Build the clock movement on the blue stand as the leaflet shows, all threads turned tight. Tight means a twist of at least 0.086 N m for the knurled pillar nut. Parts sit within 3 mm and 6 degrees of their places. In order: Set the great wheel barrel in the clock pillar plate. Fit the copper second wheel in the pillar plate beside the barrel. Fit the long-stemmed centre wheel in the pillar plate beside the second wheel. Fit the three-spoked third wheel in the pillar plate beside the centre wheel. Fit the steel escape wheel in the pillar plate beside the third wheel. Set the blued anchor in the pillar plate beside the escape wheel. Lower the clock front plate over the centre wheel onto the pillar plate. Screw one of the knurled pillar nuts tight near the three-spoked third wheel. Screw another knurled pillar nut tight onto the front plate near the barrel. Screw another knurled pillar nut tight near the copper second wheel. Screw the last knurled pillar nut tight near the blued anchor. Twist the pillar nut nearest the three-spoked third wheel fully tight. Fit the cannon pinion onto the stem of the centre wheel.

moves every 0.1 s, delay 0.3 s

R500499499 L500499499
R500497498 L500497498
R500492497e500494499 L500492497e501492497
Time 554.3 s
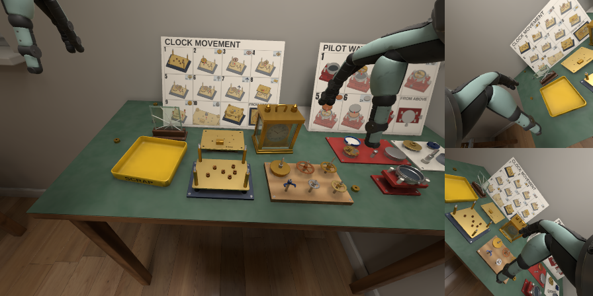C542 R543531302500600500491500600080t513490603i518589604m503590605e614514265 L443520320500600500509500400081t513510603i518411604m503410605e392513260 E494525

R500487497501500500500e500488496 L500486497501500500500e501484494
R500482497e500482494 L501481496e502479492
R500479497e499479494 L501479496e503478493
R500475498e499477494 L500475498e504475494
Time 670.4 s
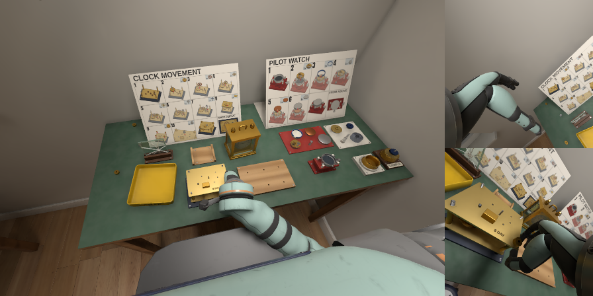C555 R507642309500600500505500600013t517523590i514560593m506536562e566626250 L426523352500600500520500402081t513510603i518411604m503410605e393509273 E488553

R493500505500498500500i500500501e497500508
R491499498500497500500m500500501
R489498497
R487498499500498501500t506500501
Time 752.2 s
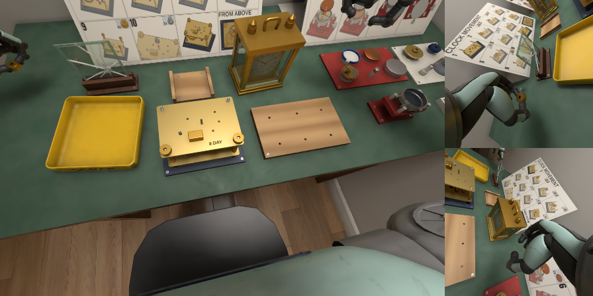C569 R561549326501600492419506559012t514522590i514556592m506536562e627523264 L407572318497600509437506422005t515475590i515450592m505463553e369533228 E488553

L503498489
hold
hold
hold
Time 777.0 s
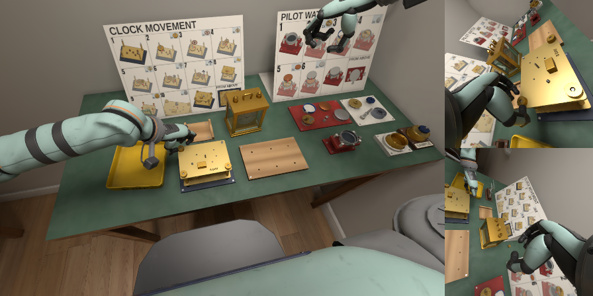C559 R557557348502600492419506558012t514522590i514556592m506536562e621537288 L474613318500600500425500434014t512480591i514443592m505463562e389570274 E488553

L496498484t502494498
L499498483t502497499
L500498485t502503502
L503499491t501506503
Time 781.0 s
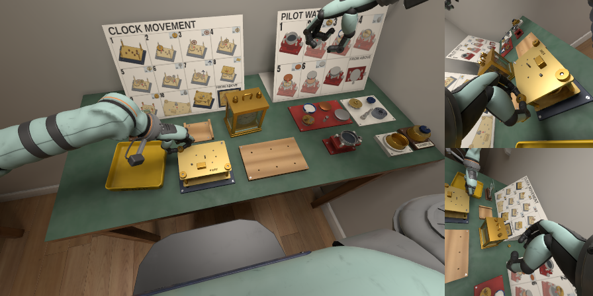C559 R557557348501600492419506558012t514522590i514556592m506536562e621537287 L473613316500600500409500458006t515475590i515450592m506462553e388567272 E488553

L500499497500518500500t500487494i503513492
L500499496500517500500t500485493i503515491
L500499496501516500500t500484491i504517489
L500499495501515500500t500482490i504518488
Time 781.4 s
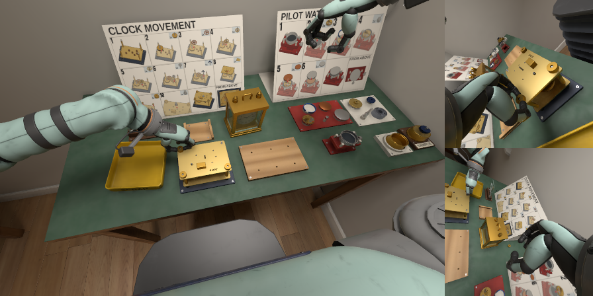C559 R557557348501600492419506558012t514522590i514556592m506536562e621537287 L473613316500600500401500484007t516475591i515450592m506462553e389567274 E488553

L499499495500513500500
L499499494500511500500
hold
hold
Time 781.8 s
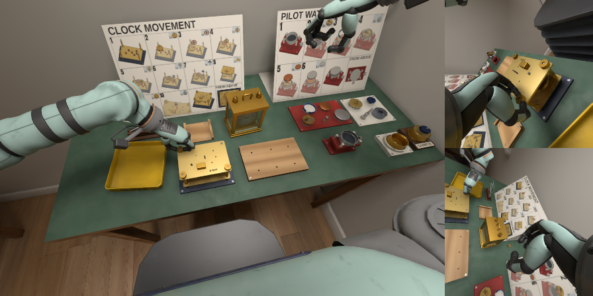C559 R557557347501600492419506558012t514522590i514556592m506536562e621537286 L474613315500600500400500507006t515475591i515450592m506462553e391567276 E488553

L499499495500506501500
L499499495500511501500
L499499496500513500500
L499499496500514500500
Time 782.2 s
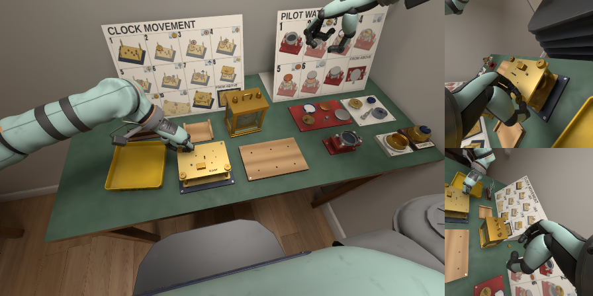C559 R557557347501600492419506558012t514522590i514556592m506536562e621537286 L473612315500600500401500516006t515475591i515450592m506462553e392567277 E488553

L499499496500514500500
L498499497500512500500
L498499497500508501500
L499499497500505501500
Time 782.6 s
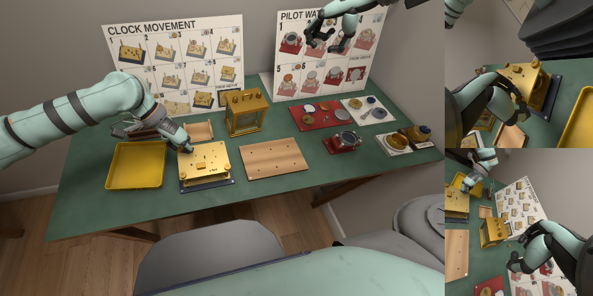C559 R557557347501600492419506558012t514522590i514556592m506536562e621537286 L473612315500600500405500532007t516475591i515450592m506462553e395567279 E488553

hold
hold
hold
L499498498500500500500
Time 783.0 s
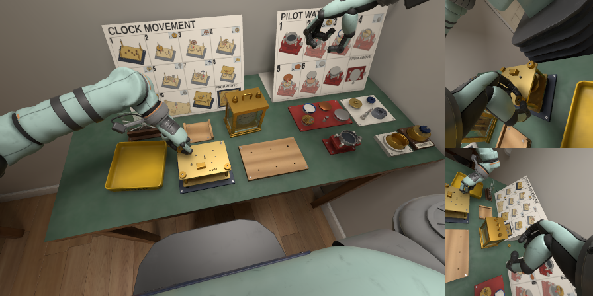C559 R557557347501600492419506558012t514522590i514556592m506536562e621537287 L473612315500600500410500544006t516475591i515450592m506462553e397567282 E488553

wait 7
Lt499483491
Lt499491496i502509495
Lt500501500i500501500
Li500499500
Lt500502500i499498500
Lt500503500i500497500
L500499500t499504500i499496500
Lt498505500i499493499m500501504
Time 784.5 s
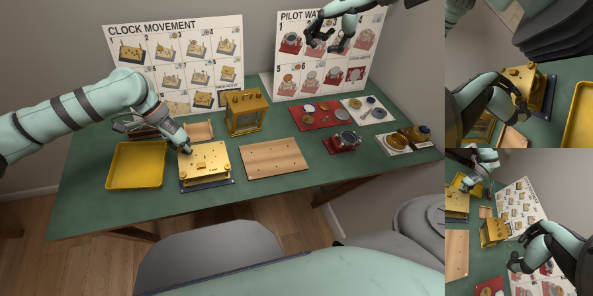C559 R557557348501600492419506558012t514522590i514556592m506536562e621537287 L473612315500600499411501545007t516476591i515450593m506462553e398567282 E488553

Lt498502499m500501506
Lt499500499m500501506
Lm500500505
L499499499501493500500m500500504
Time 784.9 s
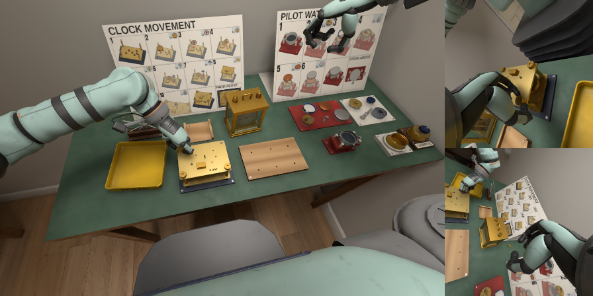C559 R557557348501600492419506558012t514522590i514556592m506536562e621537287 L473612315500600499411501545014t515480591i514445592m506462554e398567282 E488553

L500499501501481500500
L499499502500470500500
L499499501500462500500
L499499500500460500500
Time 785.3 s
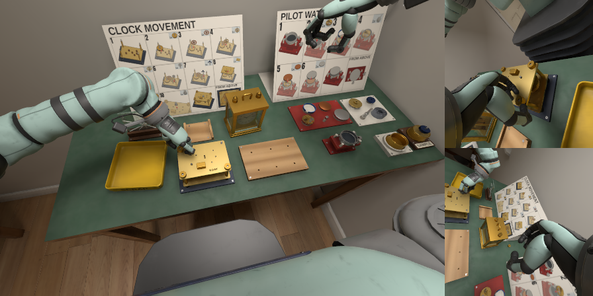C559 R557557348501600492419506558012t514522590i514556592m506536562e621537287 L474612315500600500409500541015t514480590i514441592m506463561e397567282 E488553

L499498500500464500500
L499498499500474499500
L499499499501485499500i500501500
L499499499500494500500t500495500i500505500
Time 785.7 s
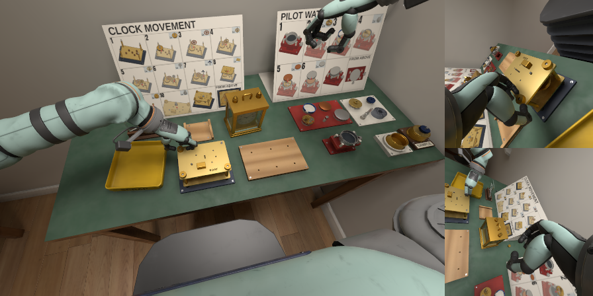C559 R557557348501600492419506558012t514522590i514556592m506536562e621537287 L474613316499600500401499489015t514480590i514441592m505463562e390566276 E488553

hold
L499499499500500500500i500505500
Lt500499500i501505500
Lt500503500i501505500
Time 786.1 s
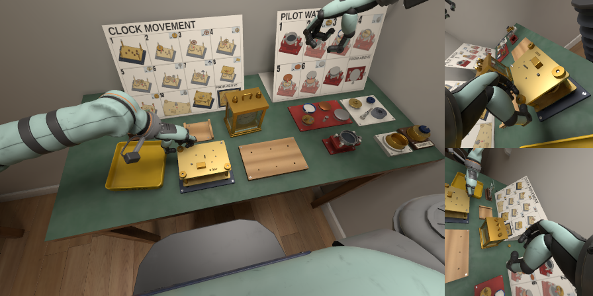C559 R557557348501600492419506558012t514522590i514556592m506536562e621537287 L473613316500600500407500464014t514480590i514442592m505463562e387565274 E488553

Li501505500
Lt500497499i500504498
Lt501490496i502509494m500500498
Lt502483493i503514490m500500497
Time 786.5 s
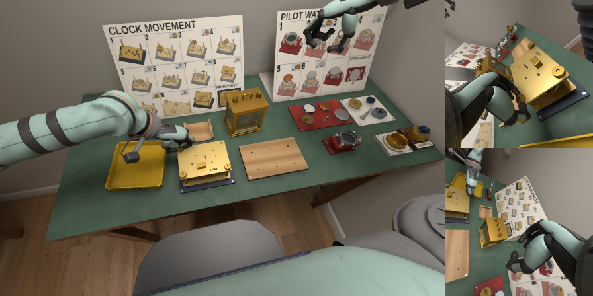C559 R557557348501600492419506558012t514522590i514556592m506536562e621537287 L473613316500600500407500464008t514476590i515448592m506463562e387565274 E488553

Lt502483492i503515490
Lt502482492i503517490m500500497
Li503517489m500500497
Lt502483491
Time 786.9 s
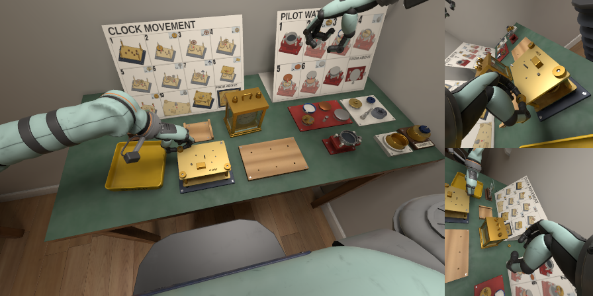C559 R557557348501600492419506558012t514522590i514556592m506536562e621537287 L473613316500600500407500464006t514476590i516450591m506463560e387565273 E488553

Lm500500497
hold
L500499498500504500500
L500499498500511500500m500500498
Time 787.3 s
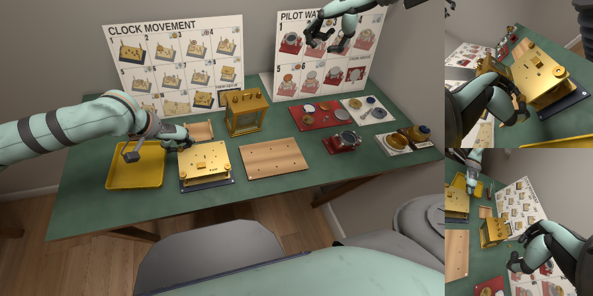C559 R557557348501600492419506558012t514522590i514556592m506536562e621537287 L473613316500600500407500464006t514475590i516450592m506463557e387565273 E488553

L501499498501516500500
L501499498501518500500
L501499497500519500500
L501499497500519500500m500499499
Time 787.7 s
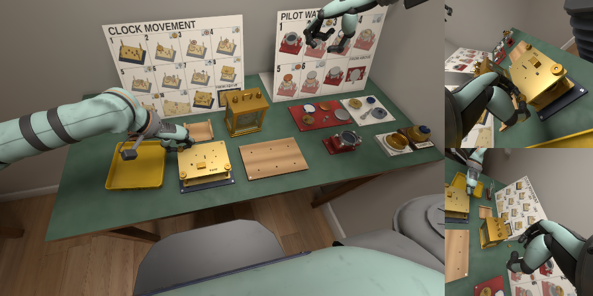C559 R557557348501600492419506558012t514522590i514556592m506536562e621537287 L473613316500600500404500473006t516475590i516450592m506463554e388565274 E488553

L500499497500518500500
L500499497500517500500
L500499498501515500500
L500499498501511500500
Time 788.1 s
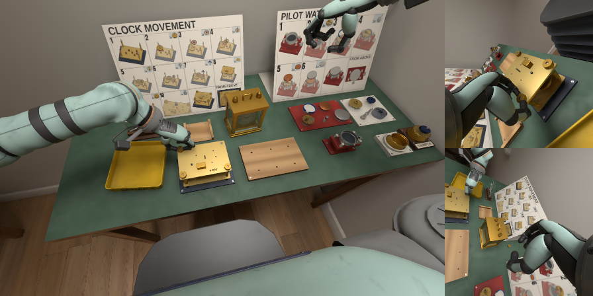C559 R557557347501600492419506558012t514522590i514556592m506536562e621537287 L474613316500600500400500500006t517475590i516450592m506463553e391566276 E488553

L500499498500506500500
L500499498500503500500
hold
hold
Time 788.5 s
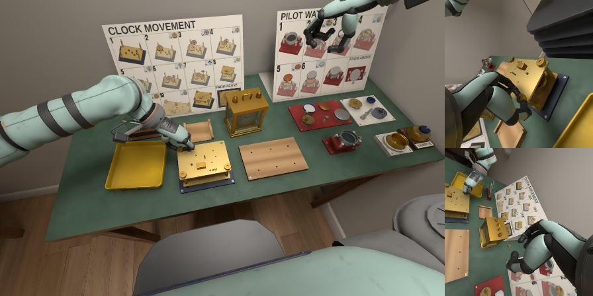C559 R557557348501600492419506558012t514522590i514556592m506536562e621537287 L474613316501600500402501518006t518475590i515450592m506462553e393566279 E488553

L500499498500505500500
L500499498500509500500
L500499498500510500500t497483490
L500499497500511500500
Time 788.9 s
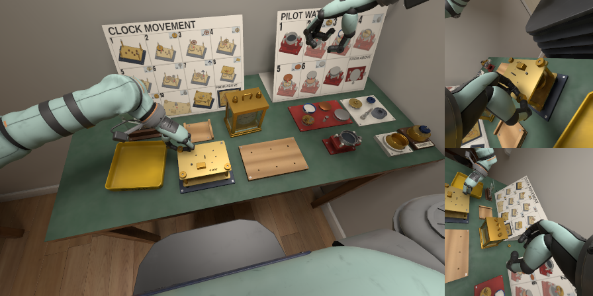C559 R557557348501600492419506558012t514522590i514556592m506536562e621537287 L474613316500600500402500520006t518475590i515450592m506462553e394566279 E488553

L500499497501509500500
L500499498501506500500
R499498498 L499499498500504500500
hold
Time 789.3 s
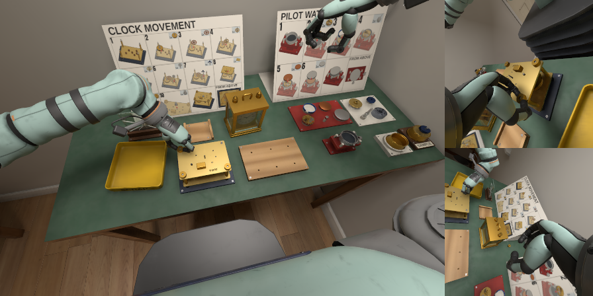C559 R557557348501600492419506558012t514522590i514556592m506536562e621537287 L474613316500600500406501534006t518475590i515450592m506462553e396566281 E488553

hold
R495503507t500498500i500503500 Lt497487493i503514491
R492509517 L500498498t499495498i501505498
R489514526499500501500 L500489498t500501500i500499500
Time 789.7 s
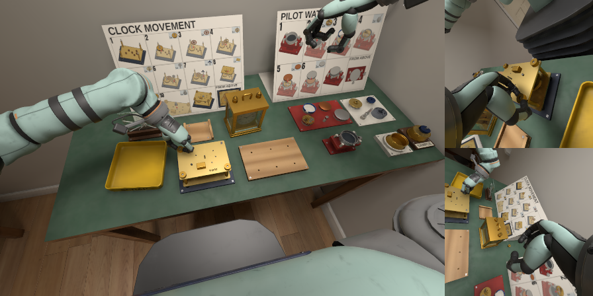C559 R557557348501600492419506558012t514522590i514556592m506536562e621537287 L474613316500600500408501538006t518475590i515450592m506462553e397566282 E488553

R486518531499501502500 L499478498
R486519534500501503500 L496467497500499500500t500502500i500497500
R486520535500501503500 L491462495500497500500t499505500i500493500m500501503
R485521535499501502500 L480464492500492500500t497503500i499494500m500501506
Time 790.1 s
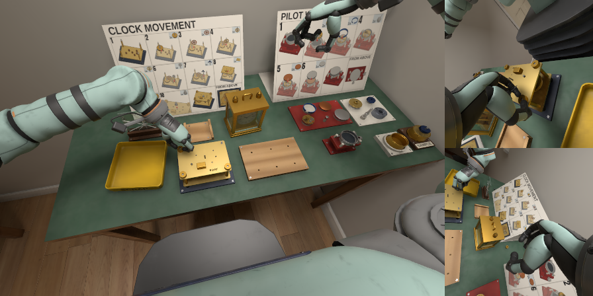C559 R553562357500600491419505558015t514520590i514559592m506536562e617541294 L474610316500600500408501538007t518475591i515450592m506462553e397566282 E488553

R484521535500501502500 L470468488500487500500t497501500m500501507
R485523533500501502500 L463474484500484500500
R486524532500501503500 L460480483500483500500m500500504
R487527530500501503500 L459484483499483500500t499500500
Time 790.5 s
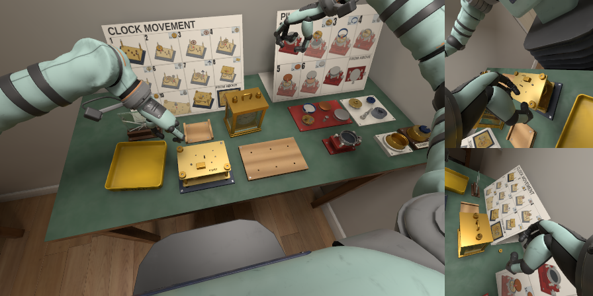C559 R548571371496599489419504559015t514520590i514559592m506536562e605549305 L469596314500600500405500532012t517479591i515444592m506463555e391556279 E488553

R488531528500501502500 L459486483499483500500
R491535523 L461487483499483500500
R493538517 L464488484499484500500m500500501
R496541509 L469490487500488500500
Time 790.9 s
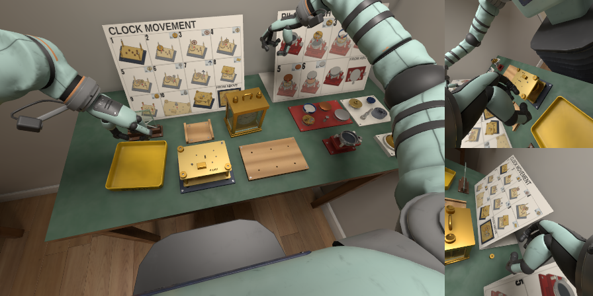C559 R541584387492599487419501559015t514520590i514559592m506536562e593556314 L451586307500600501400500504012t515478591i514443592m506464561e377548263 E488553

R498543502 L475491489500492501500
R498542499501500501500 L482493491499496501500
R498539498 L488495494499498500500
R496532496 L494497497
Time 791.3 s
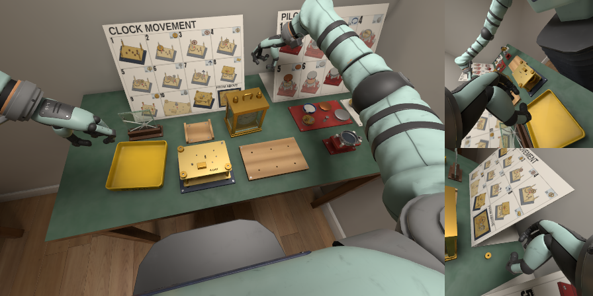C559 R539602394491599487420501559015t514520590i514559592m506536562e582562317 L436582301500600501401501483013t514478591i514443592m506464562e369540243 E488553

R495524494 L498498499
R495516494
R495512495
R497509495
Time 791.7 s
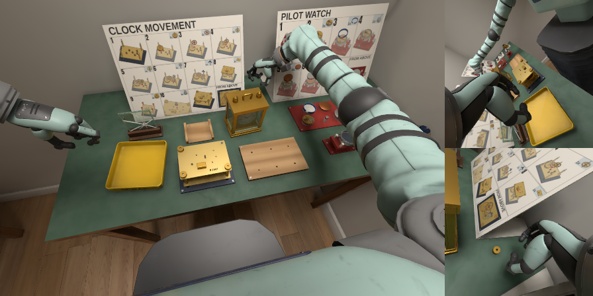C559 R537618393490599487420500559015t514520590i514559592m506536562e578570316 L431581299500600500402500480013t514478591i514443592m506464562e368537236 E488553

R499505496
R499501498
hold
hold
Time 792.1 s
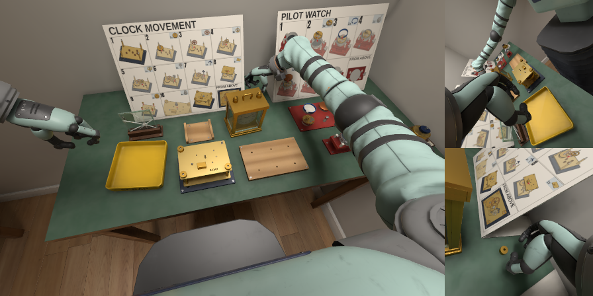C559 R535624391490599487420500559015t514520590i514559592m506536562e578574315 L431581299500600500402500480013t514478591i514443592m506464562e368537237 E488553

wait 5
L501499499
hold
R501499498
hold
hold
R499501498
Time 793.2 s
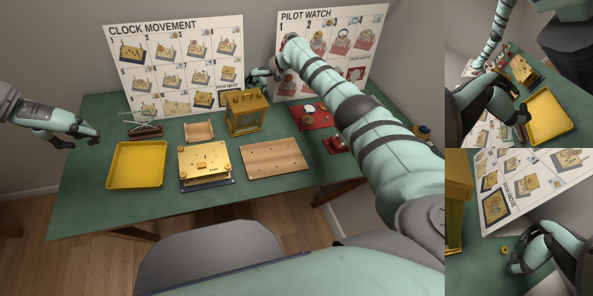C559 R535624391490599487420500559015t514520590i514559592m506536562e577574315 L431581299500600500402500480013t514478591i514443592m506464562e368537237 E488553

R498505497501500499500
R497508496
R497510495501499499500
R497511495502499499500
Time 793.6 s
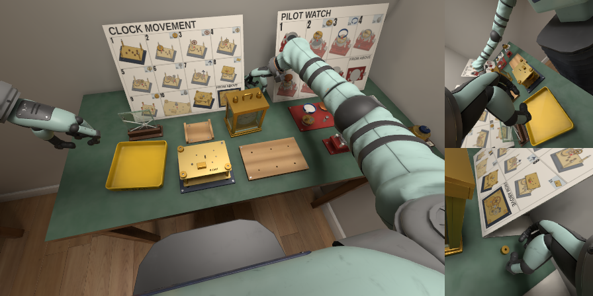C559 R535625391490599487420500559015t514520590i514559592m506536562e577575315 L431581299500600500402500480013t514478591i514443592m506464562e368537237 E488553

R498511496502499499500
R500510497
R501508498
R500505498
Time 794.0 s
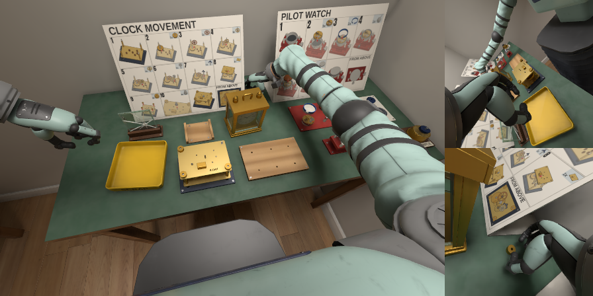C559 R533630390492599489419500559015t514520590i514559592m506536562e577577313 L431581299500600500402500480013t514478591i514443592m506464562e368537237 E488553

R500502499
hold
hold
hold
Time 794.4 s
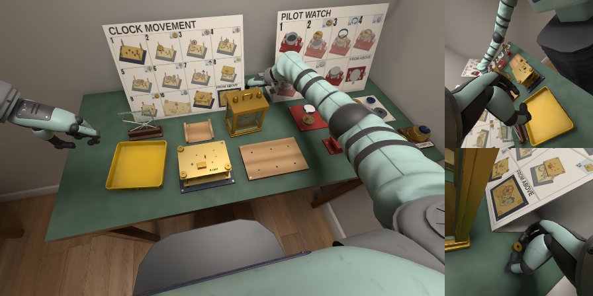C559 R533633390493599490419500558015t514520590i514559592m506536562e576579313 L431581299500600500402500480013t514478591i514443592m506464562e368537237 E488553

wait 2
Rt500505500i500495500
hold
Ri501495500
Ri501494500
Ri501495500
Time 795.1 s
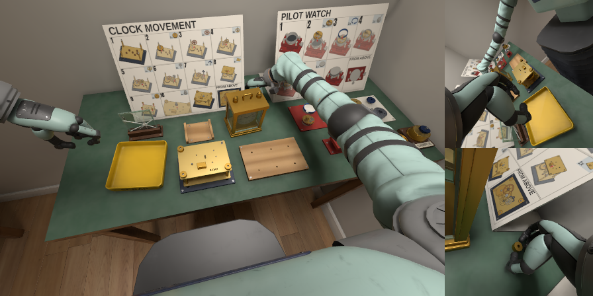C559 R533634390493599490419500558014t514520590i514559592m506536562e576579313 L431581299500600500402500480013t514478591i514443592m506464562e368537237 E488553

Rt500501500
Rt500499499i500499498
Rt500502498i500497497m500500498
Rt501505498i501495497m500500497
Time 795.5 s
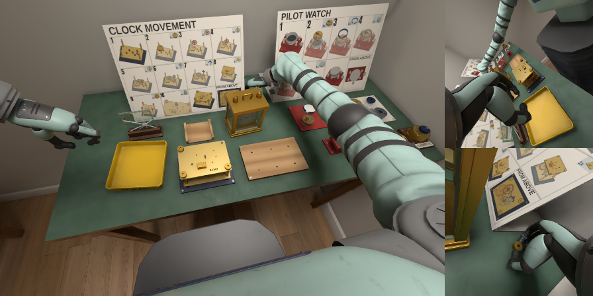C559 R533634390493599490419500558007t514524591i515553592m506536562e576579313 L431581299500600500402500480013t514478591i514443592m506464562e368537237 E488553

Rt501505498i501496498
Rt501506498i501495498m500500497
Rm500500497
Ri501494498
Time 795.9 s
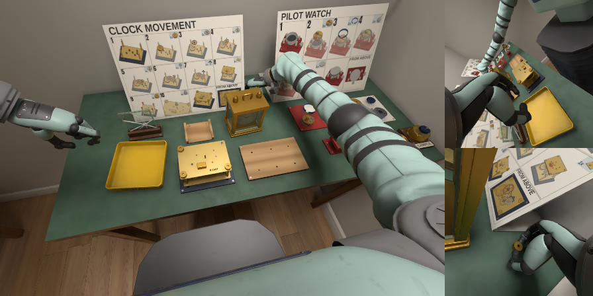C559 R533634390493599490419500558007t514524590i515551591m506536561e576579313 L431581299500600500402500480013t514478591i514443592m506464562e368537237 E488553

Rm500500497
hold
R501495498
R501489499m500501498
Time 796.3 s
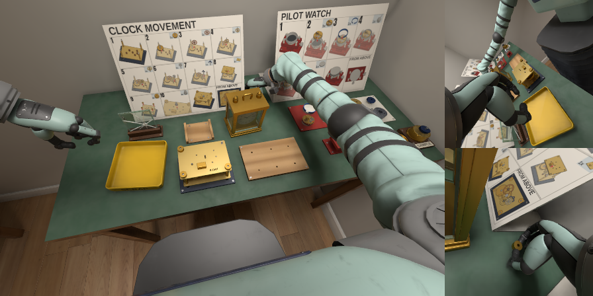C559 R533634390493599490419500558005t514526590i515551591m506536557e576579313 L431581299500600500402500480013t514478591i514443592m506464562e368537237 E488553

R504481501
R508471504
R511461507
R511454507
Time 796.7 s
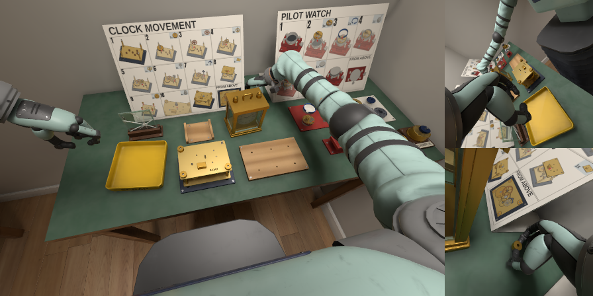C559 R533632390493599490419500558005t514526590i516550591m506537555e577579313 L431581299500600500402500480013t514478591i514443592m506464562e368537237 E488553

R510450505e507473507
R506448501
R502449495
R498452488
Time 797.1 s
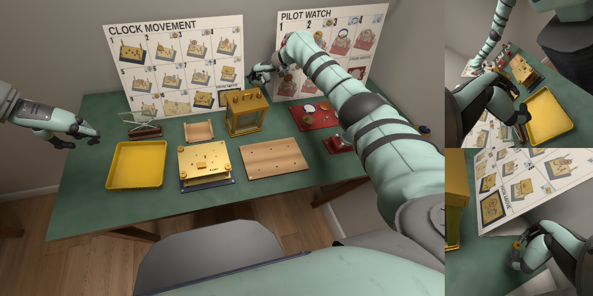C559 R537617393493599490419500558006t514526590i516550591m506537553e580572315 L431581299500600500402500480013t514478591i514443592m506464562e368537237 E488553

R493458479500499500500
R487468468500496500500
R482478460499494500500
R479487456499492500500
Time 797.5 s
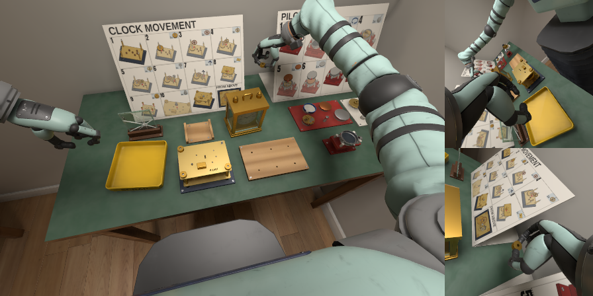C559 R538595391493599490419500558006t514526590i516550591m506537553e586562316 L431581299500600500402500480013t514478591i514443592m506464562e368537237 E488553

R477493454499491501500
R477495453499490501500
R477496454499490500500
R476496454499490500500
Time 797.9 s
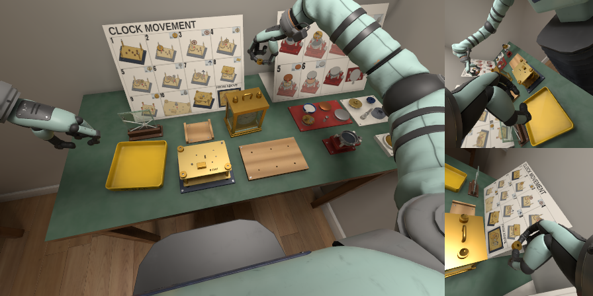C559 R532586378494599490415500553006t514526590i516550591m506537553e595559312 L431581299500600500402500480013t514478591i514443592m506464562e368537237 E488553

R476496453499490500500
R477497453499490500500
R477501454499491501500
R477507455499491501500
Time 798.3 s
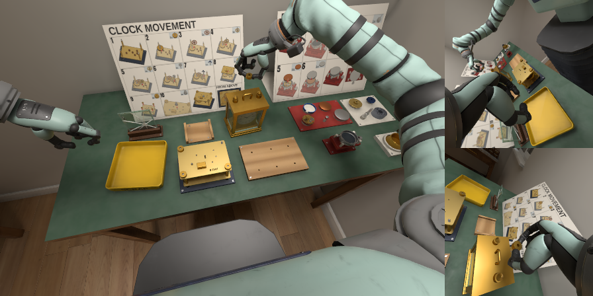C559 R520584356496599490408501539006t514526590i516550591m506537553e599560309 L431581299500600500402500480013t514478591i514443592m506464562e368537237 E488553

R480517459500490500500
R483529466500491500500
R486535474499493501500
R491535481499495501500
